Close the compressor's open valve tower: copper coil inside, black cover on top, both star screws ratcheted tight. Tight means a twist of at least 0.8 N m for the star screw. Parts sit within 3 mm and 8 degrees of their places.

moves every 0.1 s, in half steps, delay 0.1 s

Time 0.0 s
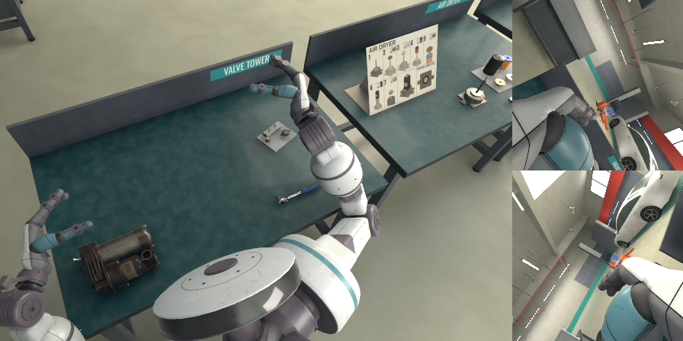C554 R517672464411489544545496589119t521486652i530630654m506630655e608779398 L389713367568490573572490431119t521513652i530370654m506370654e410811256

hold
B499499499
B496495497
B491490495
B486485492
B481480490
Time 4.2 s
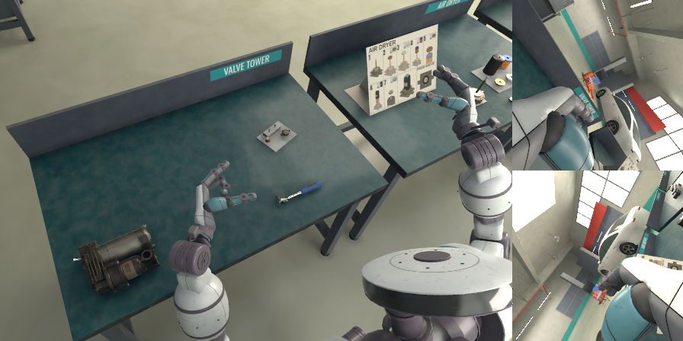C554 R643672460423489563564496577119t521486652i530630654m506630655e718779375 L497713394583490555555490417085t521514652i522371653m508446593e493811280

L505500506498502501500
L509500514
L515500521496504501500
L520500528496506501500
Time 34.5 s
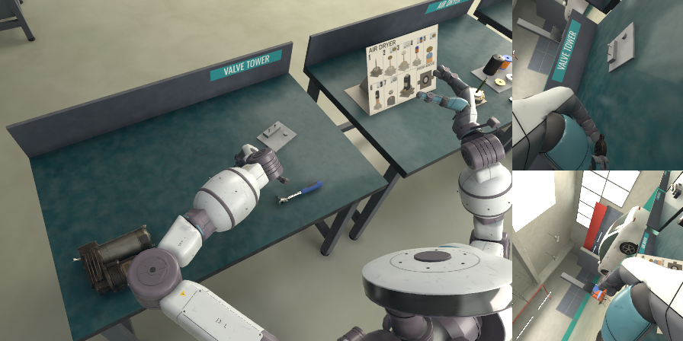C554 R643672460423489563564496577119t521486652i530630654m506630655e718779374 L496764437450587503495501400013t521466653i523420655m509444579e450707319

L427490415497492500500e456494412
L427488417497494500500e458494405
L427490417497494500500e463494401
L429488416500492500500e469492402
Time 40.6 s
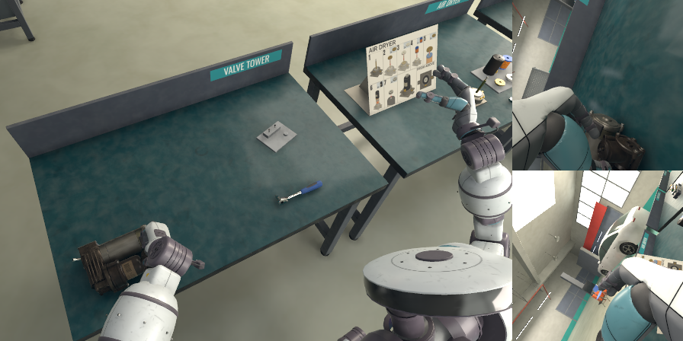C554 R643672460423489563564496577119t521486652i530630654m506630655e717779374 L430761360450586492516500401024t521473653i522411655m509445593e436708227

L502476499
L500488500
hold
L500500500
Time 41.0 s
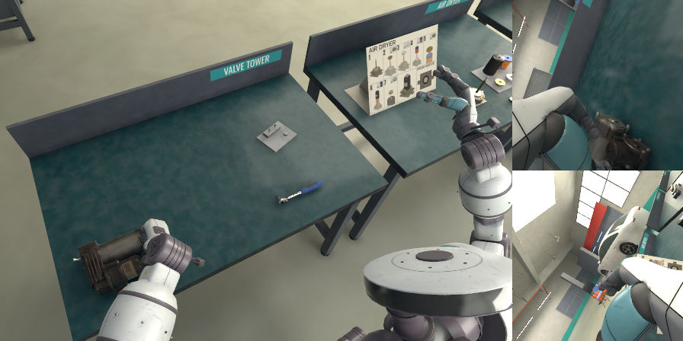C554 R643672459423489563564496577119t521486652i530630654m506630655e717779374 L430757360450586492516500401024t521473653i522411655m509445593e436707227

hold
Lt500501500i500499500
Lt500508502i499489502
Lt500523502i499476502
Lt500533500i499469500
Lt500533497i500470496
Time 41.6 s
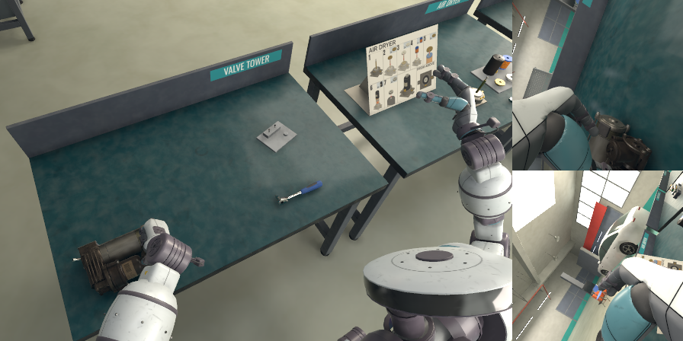C554 R643672460423489563564496577119t521486652i530630654m506630655e717779374 L430757360450587492516500401038t521481655i521400657m509445593e436707227

hold
hold
hold
hold
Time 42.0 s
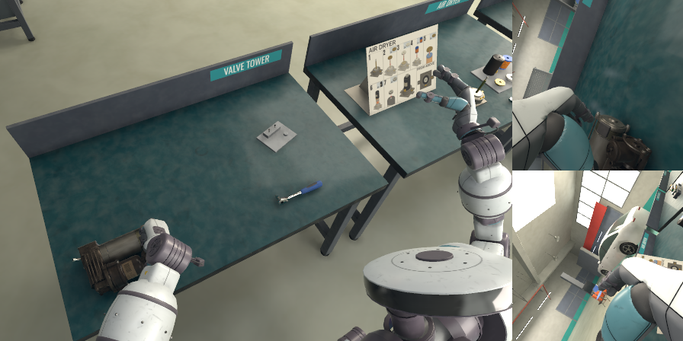C554 R643672460423489563564496577119t521486652i530630654m506630655e717779374 L430757360450587492516500401084t521513652i521371653m509445593e436707227

L510494515t500493501i500503501
L521490532500500497500t500490501i500506502
L537490558501500494500t500488501i500510502
L549492576501500492500t500489500i500511501e486490587
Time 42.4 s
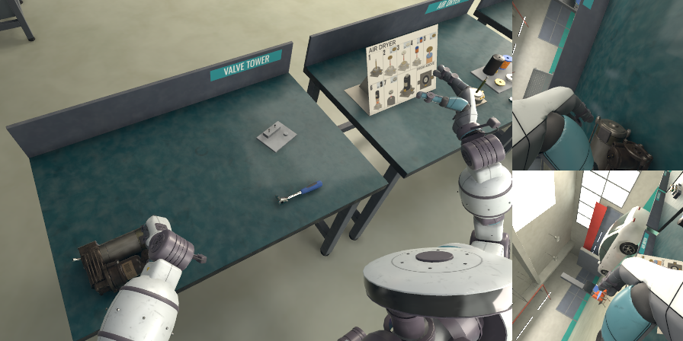C554 R643672459423489563564496577119t521486652i530630654m506630655e717779374 L433756363451587492516500401078t521508653i521373654m509445593e435707230

L559498588501500492500t500489500i500511500e487488601
L561504590501500492500t500489500i500510499e491494603
L564510590502502490500t500490499i500510500e497500603
L561510590502502490500t501490493i500510496
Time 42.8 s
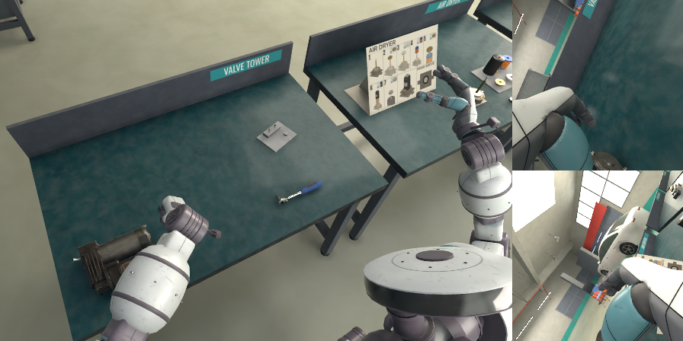C554 R643672460423489563564496577119t521486652i530630654m506630655e717779374 L444756380457590492517500401057t521494653i521388655m509445593e433705251

L561510590502502490500t502488485i501510491
L561510590502500490500t502490483i502510486e511504602
L561510590502500490500i503509484e516502601
L562508591502502490500t501495493i503509489e518504594
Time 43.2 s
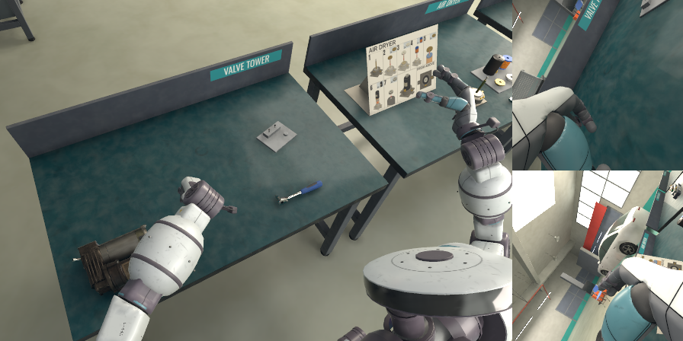C554 R643672460423489563564496577119t521486652i530630654m506630655e717779374 L457759400464593493516499401035t523479640i522402646m509445593e434706273

L562510591502502490500t501493497i502510495e522508593
L561508590504502492500t500490498i501510499e526508592
L562510589504500492500t500491499i501511500e531512591
L562510589502500490500i501505500e535512590
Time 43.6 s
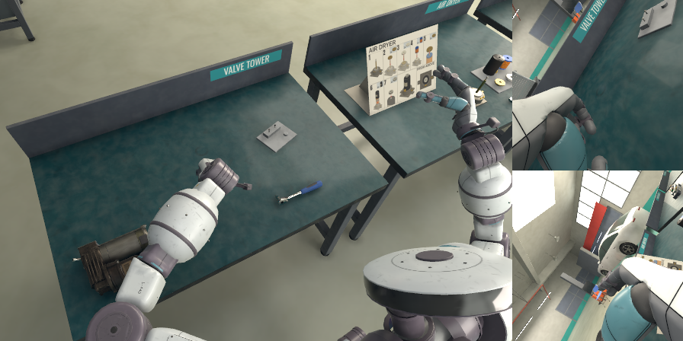C554 R643672460423489563564496577119t521486652i530630654m506630655e717779374 L471761419470595494515499401021t524471634i525414635m509445593e439707294

L561510590502502490500t500495500i500504500e539510589
L561512590504502492500t500503500i500501500e540512581
L561510590504502492500t500502499i500504498m500500499e545512580
L561510590502500490500t500502500i500501500m499500500e549512579
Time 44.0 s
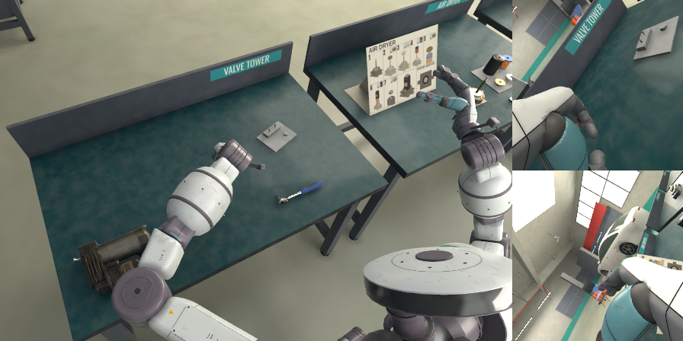C554 R643672460423489563564496577119t521486652i530630654m506630655e717779374 L484763439477597495515499401012t524465633i526421635m509445593e447709313

L561510590502500490500t500497500e552514576
L561510590504502492500t500496501m500500501e555514574
L561510590504502492500t500496500e560514573
L559510588504500492500t500498499i500503499m500500499e565514573
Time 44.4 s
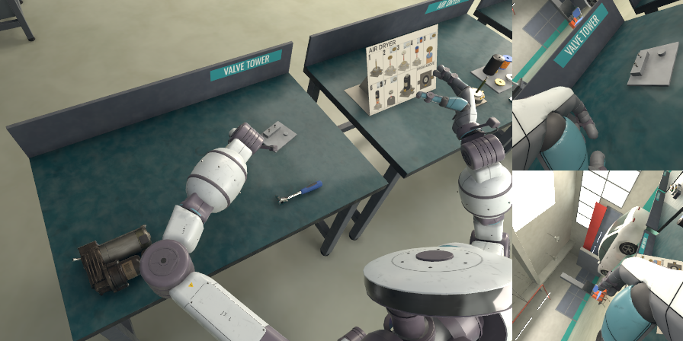C554 R643672460423489563564496577119t521486652i530630654m506630655e717779374 L498765458484599496514498401011t524465633i526422635m508445593e459712331

L561510590505500491500t500499500i500499500m500501500e570512572
L559510591505500491500i500501500m500501500e574512568
L559510591504502492500t500499500i500498500m500500501e581512568
L559512588504502492500t500499500e587512566
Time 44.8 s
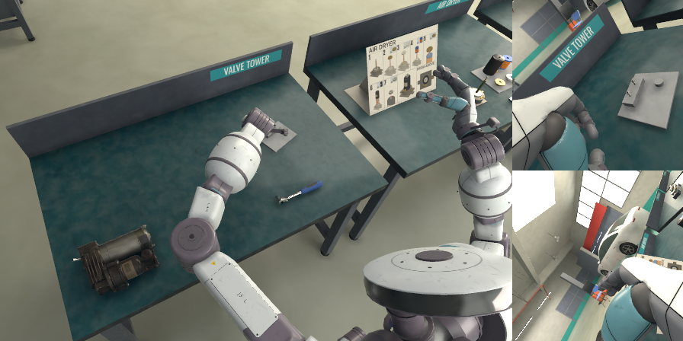C554 R643672460423489563564496577119t521486652i530630654m506630655e717779374 L511768477491600497514499401008t524463633i526422635m509446593e474714347

L557510585504500492500i500499500e592510562
L552508579504500492500e591508555
L541506562505500493500e575506544
L526506541
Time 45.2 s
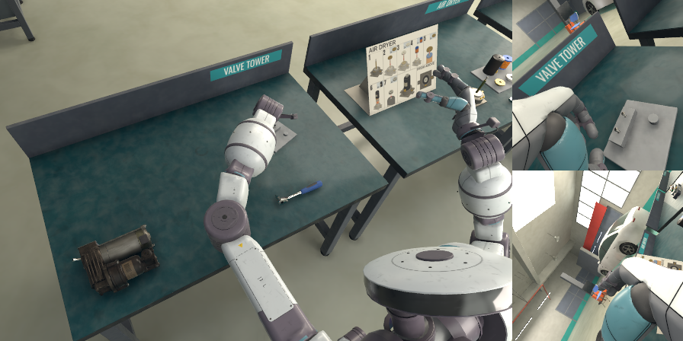C554 R643672460423489563564496577119t521486652i530630654m506630655e717779374 L523770496498600498514498401008t524462633i526421635m508446593e494716361

L509502521
L499500506503500500500
hold
hold
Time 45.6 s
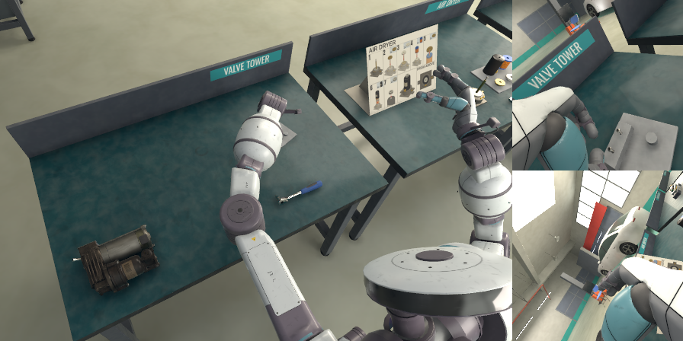C554 R643672460423489563564496577119t521486652i530630654m506630655e717779374 L527771501500600499514499401008t524462633i526421635m508446593e502717364

L510512502
L517524504
L517526504
L508522504
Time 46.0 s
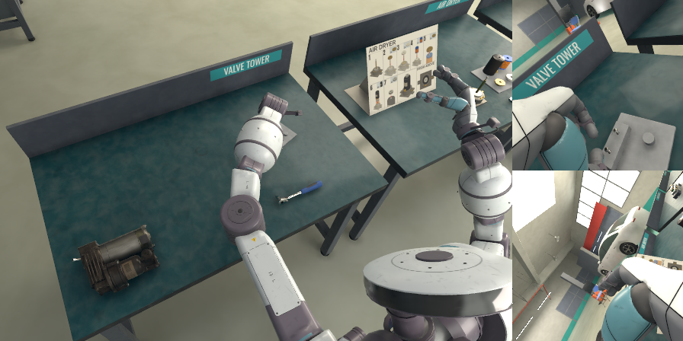C554 R643672459423489563564496577119t521486652i530630654m506630655e717779374 L529773502500600500514500401008t524462633i526421635m508446593e502718365

L501518502
L499518498
hold
hold
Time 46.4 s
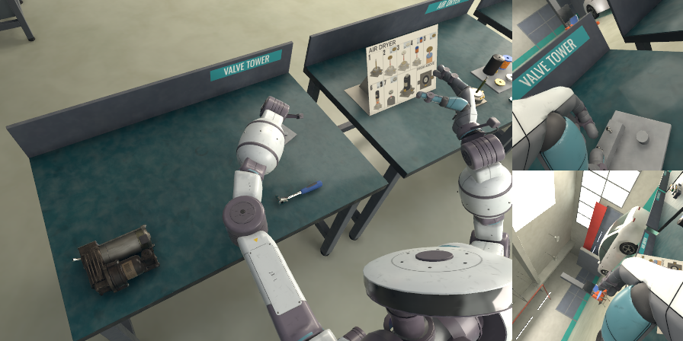C554 R643672459423489563564496577119t521486652i530630654m506630655e717779374 L530777502500600500514500401008t524462633i526421635m508446593e504720365

hold
L500500500
hold
L498502501
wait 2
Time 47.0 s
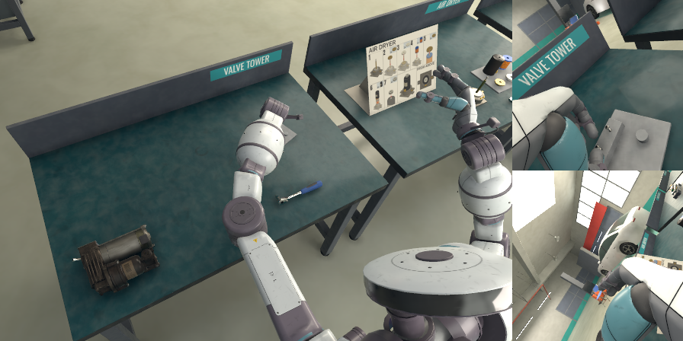C554 R643672459423489563564496577119t521486652i530630654m506630655e717779374 L530778502500600500514500401008t524462633i526421635m508446593e504721365

hold
Lt500497500i500503500
Lt500495500i500505500
hold
Lt500497500i501505500
Lt500498500i501505500
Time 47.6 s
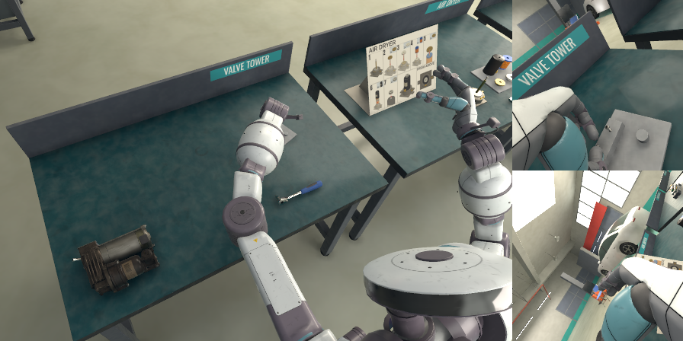C554 R643672460423489563564496577119t521486652i530630654m506630655e717779374 L530778502500600500514500401002t524458633i527425635m508446593e504721365

Lt500498500i501505500
Lt500497500i500505500
Lt500496500i500505500
Lt500496500i500504500
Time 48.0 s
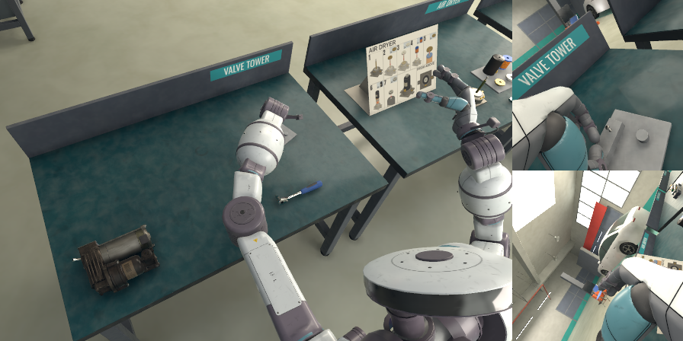C554 R643672460423489563564496577119t521486652i530630654m506630655e717779374 L530778502500600500514500401000t524456633i528431635m508446593e504721365

Lt500496500
Lt500499499i500502499m500500499
Lt501498498i501504497m500500496
hold
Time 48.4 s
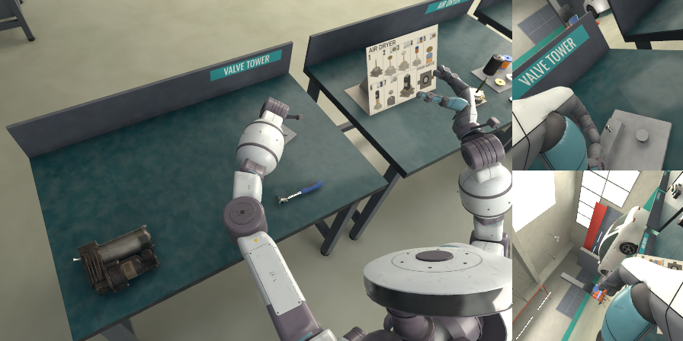C554 R643672459423489563564496577119t521486652i530630654m506630655e717779374 L530778502500600500514500401000t524454634i527433636m508446593e504721365

Lt500496498i501505498m500500496
Lm500500496
L500494500m500500496
L499484498m500500496
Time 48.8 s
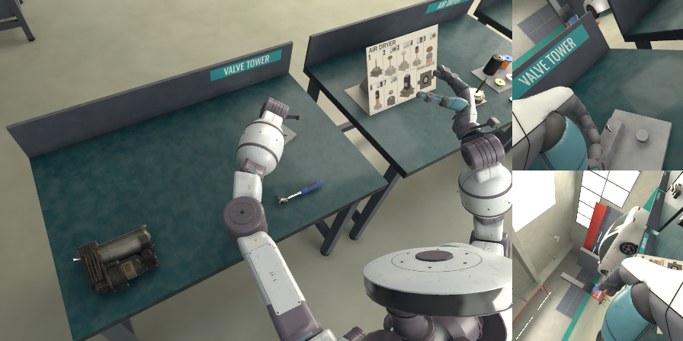C554 R643672459423489563564496577119t521486652i530630654m506630655e717779374 L530778502500600500514500401000t524455634i528433636m509445588e504721365

L492476491
L484476477m500500496
L469480459e434488466
L454486437e410492450
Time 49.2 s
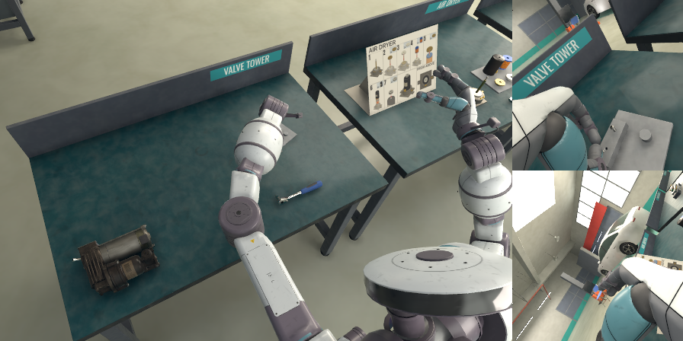C554 R643672460423489563564496577119t521486652i530630654m506630655e717779374 L528774500500600500514500401000t524455634i528434636m509445584e500719363

L441488422e398498436
L437488414e398502426
L436488413e405500425
L436490413e412500424
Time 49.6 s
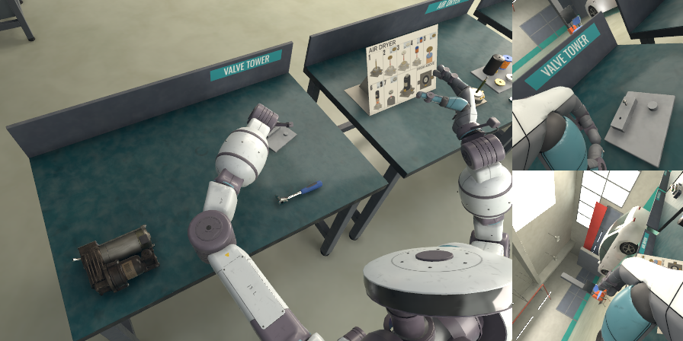C554 R643672459423489563564496577119t521486652i530630654m506630655e717779374 L517771484499600501514501401000t524455634i528434636m509445582e479718351

L435490414e418498419
L433488412e425496422
L433486412e430496418
L436488413e436498415
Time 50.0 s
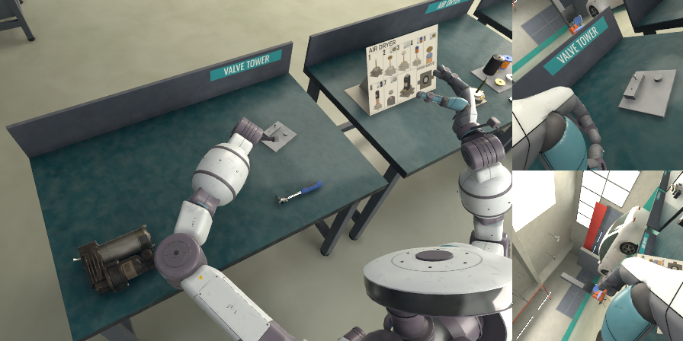C554 R643672460423489563564496577119t521486652i530630654m506630655e717779374 L503768466499600501514501401000t524455634i528434636m509445582e462718334

L436490413e440498414
L436490413e444496409
L435490411e449496410
L433486412e454494409
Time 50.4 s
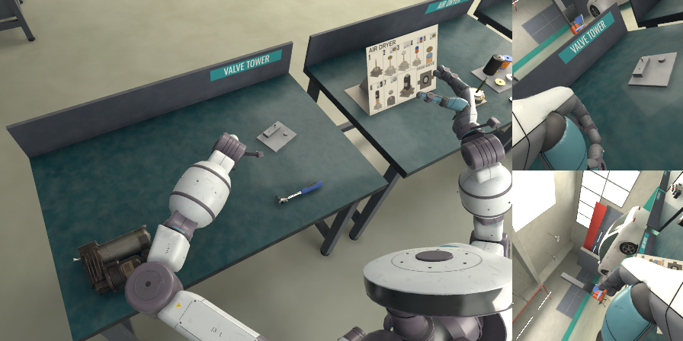C554 R643672460423489563564496577119t521486652i530630654m506630655e717779374 L490766447499600501514501401000t524455634i528434636m509445582e448718315

L433488412e458494408
L436488413e464496408
L436486413e467494403
L436488413e472492406
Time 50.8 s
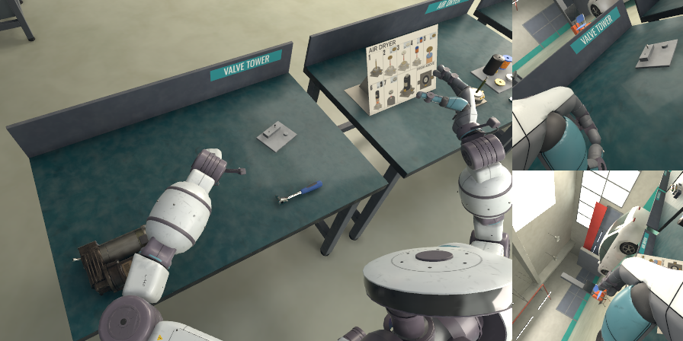C554 R643672460423489563564496577119t521486652i530630654m506630655e717779374 L476763429499600501514501401000t524455634i528434636m509445582e439717295

L433488412e477492405
L435488414499500498500e481494404
L435488414e484492399
L436488413e490492402
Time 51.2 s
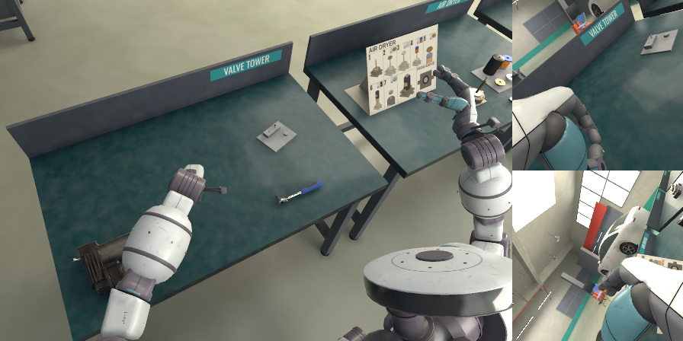C554 R643672459423489563564496577119t521486652i530630654m506630655e717779374 L463760410499600501514501401000t524455634i528434636m509445582e434715274

L436488413e494490404
L436488413e498490406
L435488414e502492408
L435488414e506492410
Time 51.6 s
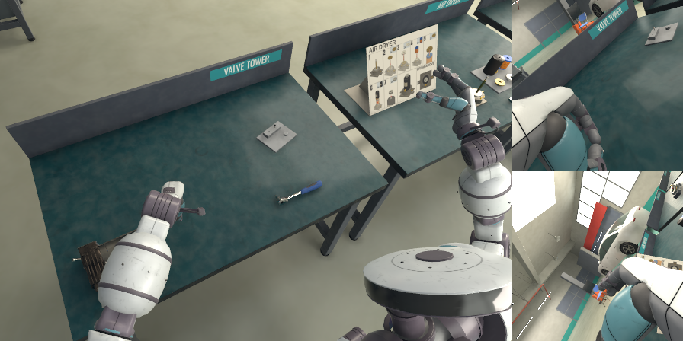C554 R643672459423489563564496577119t521486652i530630654m506630655e717779374 L449758391500600501514501401000t524455634i528434636m509445582e433713253

L436492413e510492414
L436496413e513492409
L437502414
L440506420
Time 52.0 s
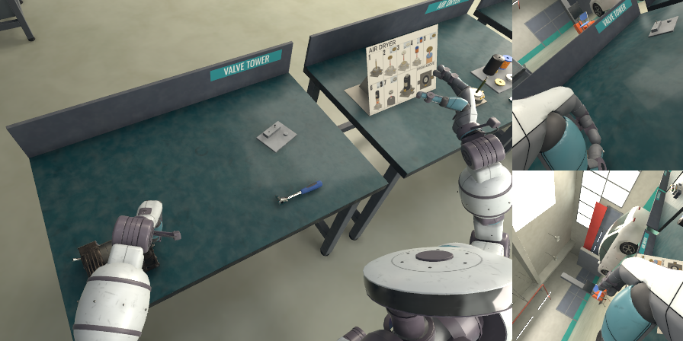C554 R643672459423489563564496577119t521486652i530630654m506630655e717779374 L436756373500600501514501401000t524455634i528434636m509445582e435712233

L450508432
L464508452
L480504472
L491502489
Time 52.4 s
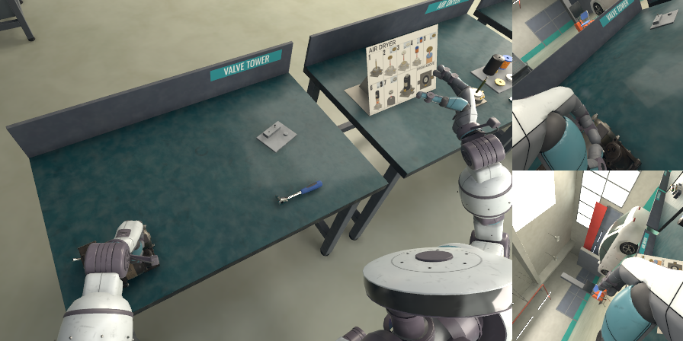C554 R643672459423489563564496577119t521486652i530630654m506630655e717779374 L425757358500600500514500401000t524455634i528434636m509445582e438711220

Lt502495498m500499499
hold
hold
L504504499495498497500
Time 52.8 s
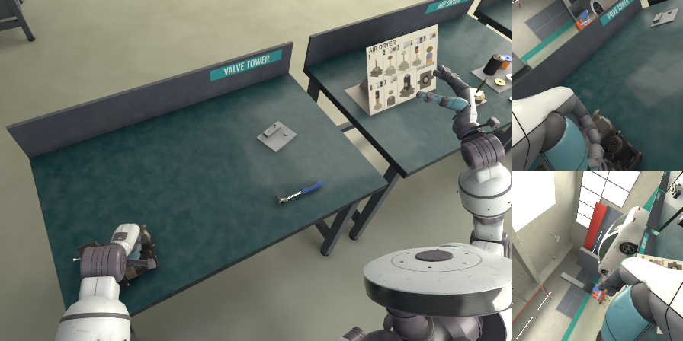C554 R643672460423489563564496577119t521486652i530630654m506630655e717779374 L424757357500600500514500401000t525454634i528434636m509445581e439711219

L507510496493498495500
L506514498495500497500
L502516499
L500510500
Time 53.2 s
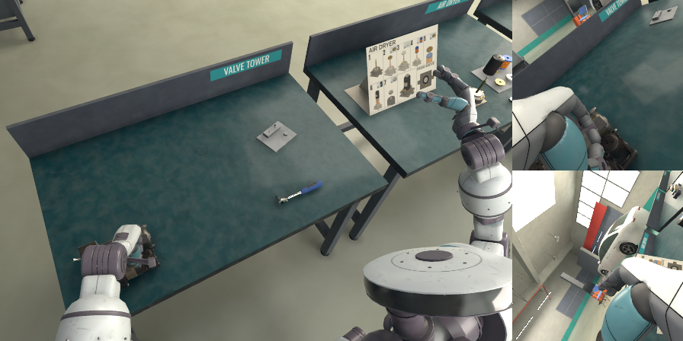C554 R643672460423489563564496577119t521486652i530630654m506630655e717779374 L425759356502600497514496401000t525454634i528433636m509444581e438712220

hold
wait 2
L500500500
L500502500
L498504501
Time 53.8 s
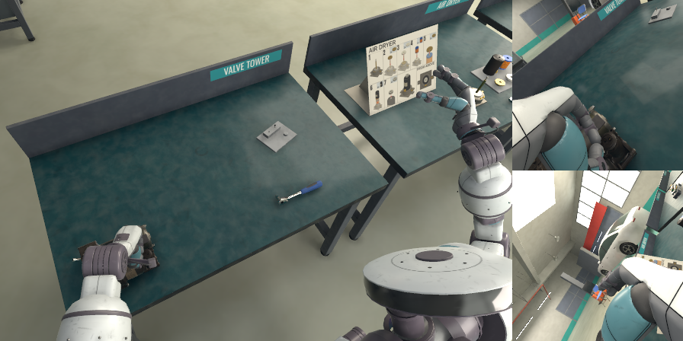C554 R643672460423489563564496577119t521486652i530630654m506630655e717779374 L425761356502600496514496401000t525454634i528433636m509444581e438712220

L498506501
L500506500
hold
L502504499
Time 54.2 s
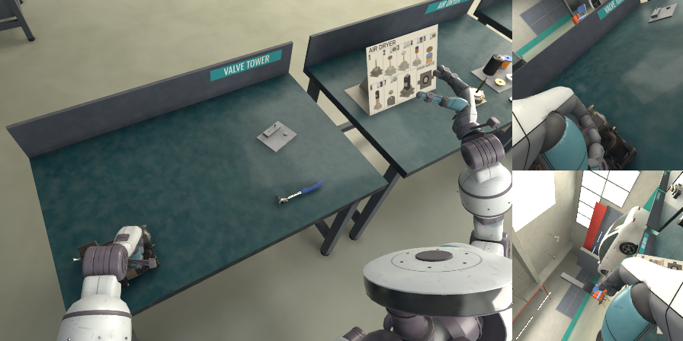C554 R643672460423489563564496577119t521486652i530630654m506630655e717779374 L425762356502600496514496401000t525454634i528433636m509444581e438712220

hold
L500504500
L500506500t500496498
L500500500
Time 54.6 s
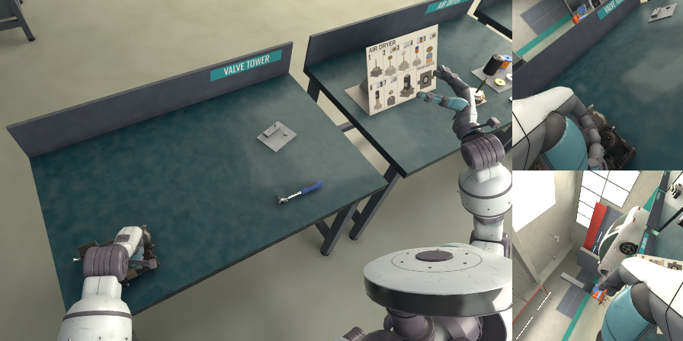C554 R643672459423489563564496577119t521486652i530630654m506630655e717779374 L425762356502600496514496401000t525455634i528434636m509444581e438712220

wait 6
Lt500498499i500501499
Lt500501500i500499500
hold
Lt500501500
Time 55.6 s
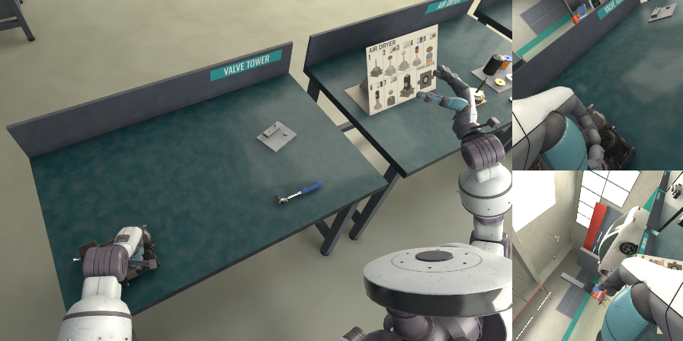C554 R643672459423489563564496577119t521486652i530630654m506630655e717779374 L425762356502600496514496401000t524456634i528434636m509444581e438712220

Lt500501500i500498500
Lt500502500
Lt500505500i499494500m500500501
Lt500508500i498489500m500501506
Lt500506499m500500507
